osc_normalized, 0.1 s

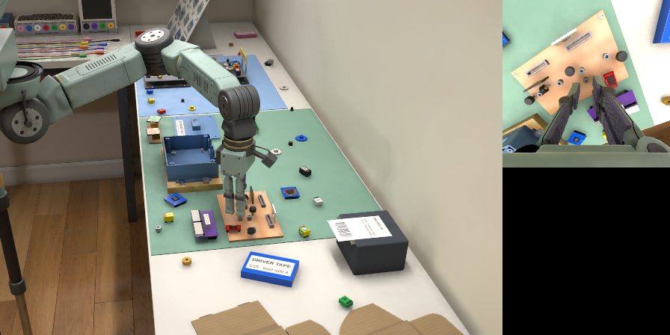R 705 -203 830, 0 0 -100, -48 -88 0, 21. Base. Camera 521 -1390 1578, 16 86 -48, 99 -17 2

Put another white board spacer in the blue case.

[0.001, -0.001, -0.038, 0.000, 0.000, 0.000, 0.65, 0.000, 0.000, 0.000]
